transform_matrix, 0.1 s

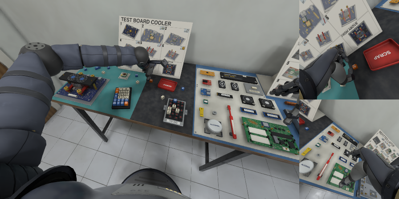R 400 -370 1038, 1 0 -100, 99 -17 1, 96, tips 15 -12 123, 21 106 124, 4 106 125, -13 107 122, -28 104 102. L 648 93 882, 0 0 -100, -99 11 0, 12, tips 18 -28 107, 17 -66 108, 6 -43 74, -10 -40 66, -22 -39 60. Base. Camera 124 12 1335, 61 10 -78, 16 -99 0
right matrix: 0.172 0.985 0.006 0.400 0.985 -0.172 0.000 -0.370 0.001 0.006 -1.000 1.038; gripper: 0.096; thumb: 0.015 -0.012 0.123; index: 0.021 0.106 0.124; middle: 0.004 0.106 0.125; ring: -0.013 0.107 0.122; little: -0.028 0.104 0.102
left matrix: -0.108 -0.994 -0.001 0.648 -0.994 0.108 0.003 0.093 -0.003 0.001 -1.000 0.882; gripper: 0.012; thumb: 0.018 -0.028 0.107; index: 0.017 -0.066 0.108; middle: 0.006 -0.043 0.074; ring: -0.010 -0.040 0.066; little: -0.022 -0.039 0.060
base: 0.000 0.000 0.000

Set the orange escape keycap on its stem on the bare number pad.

right matrix: 0.172 0.985 0.005 0.400 0.985 -0.172 0.000 -0.370 0.001 0.005 -1.000 1.038
left matrix: -0.109 -0.994 -0.001 0.647 -0.994 0.109 0.003 0.089 -0.003 0.002 -1.000 0.861; gripper: 0.011; thumb: 0.018 -0.030 0.107; index: 0.018 -0.064 0.108
